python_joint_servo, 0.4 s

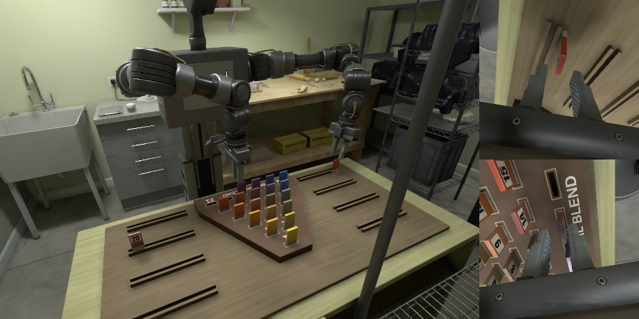R joints 102 1 -108 112 -69 4 112, 412 -18 118, 0 0 -100, -100 4 0, 22. L joints 104 70 -117 113 -65 8 49, 430 419 103, 3 -24 -97, 99 12 0, 29. Torso joints 852. Base. Camera 1085 -324 571, -80 37 -46, 44 90 -4
right.servo_j([1.778, 0.020, -1.884, 1.951, -1.209, 0.078, 1.953])
right.gripper.move(0.022)
left.servo_j([1.824, 1.216, -2.049, 1.970, -1.130, 0.147, 0.860])
left.gripper.move(0.029)
torso.move(0.852)
base.move(0.000, 0.000, 0.000)

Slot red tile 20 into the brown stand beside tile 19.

right.servo_j([1.819, 0.271, -1.941, 2.078, -1.193, 0.064, 1.816])
left.servo_j([1.828, 1.216, -2.047, 1.974, -1.134, 0.148, 0.863])
torso.move(0.851)
